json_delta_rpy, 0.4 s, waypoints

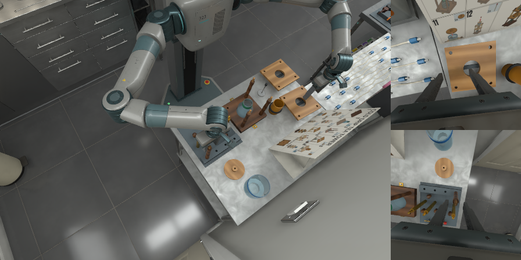R 598 -328 1013, 0 0 -100, 0 -100 0, 46. L 633 364 873, 0 0 -100, -8 -100 0, 83. Base. Camera 805 -566 1901, -31 23 -92, 56 83 2

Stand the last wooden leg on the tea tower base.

{"right": {"position": {"x": 0.3, "y": -0.7, "z": -65.8}, "rotation": {"roll": 0.0, "pitch": 0.2, "yaw": 0.0}}, "left": {"position": {"x": 0.1, "y": -0.2, "z": 0.0}}}
